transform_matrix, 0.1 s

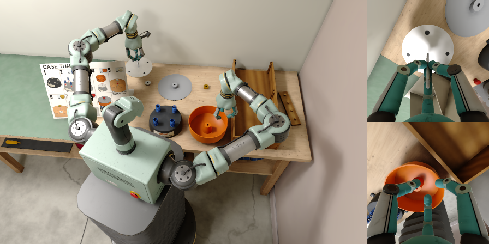R 478 -214 140, 0 0 -100, -83 -55 0, 36, tips 0 -26 147, 23 13 146, -22 13 146. L 604 343 180, 0 1 -100, 0 -100 -1, 2, tips 0 10 146, 9 -5 147, -7 -4 146. Base. Camera -301 -392 1238, 50 25 -83, 43 -90 -2
right matrix: 0.551 -0.835 0.001 0.478 -0.835 -0.551 -0.005 -0.214 0.004 0.002 -1.000 0.140; gripper: 0.036; thumb: 0.000 -0.026 0.147; index: 0.023 0.013 0.146; middle: -0.022 0.013 0.146
left matrix: 1.000 0.003 0.002 0.604 0.003 -1.000 0.006 0.343 0.002 -0.006 -1.000 0.180; gripper: 0.002; thumb: 0.000 0.010 0.146; index: 0.009 -0.005 0.147; middle: -0.007 -0.004 0.146
base: 0.000 0.000 0.000

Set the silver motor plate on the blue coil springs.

right matrix: 0.551 -0.835 0.001 0.478 -0.835 -0.551 -0.003 -0.214 0.003 0.001 -1.000 0.140; gripper: 0.037; index: 0.024 0.014 0.147; middle: -0.023 0.013 0.146
left matrix: 1.000 0.004 0.001 0.588 0.004 -1.000 0.002 0.269 0.001 -0.002 -1.000 0.197; gripper: 0.000; thumb: 0.000 -0.001 0.141; index: -0.005 0.003 0.139; middle: 0.005 0.003 0.138
